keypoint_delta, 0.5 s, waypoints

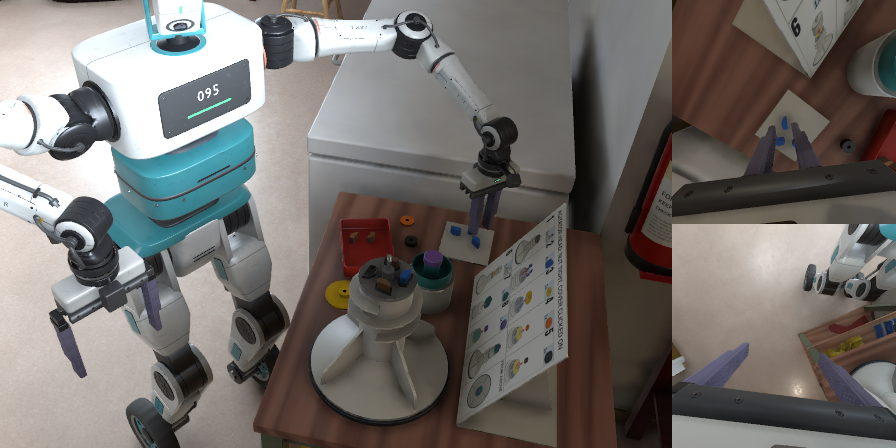R -333 902 729, 0 100 0, 72 0 70, 128. L 366 1083 1246, 0 100 0, -88 0 -47, 29. Base. Camera 1881, 1 66 75, 100 -2 0

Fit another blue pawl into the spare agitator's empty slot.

R500500500 L500540498500500501500500500 B500500500
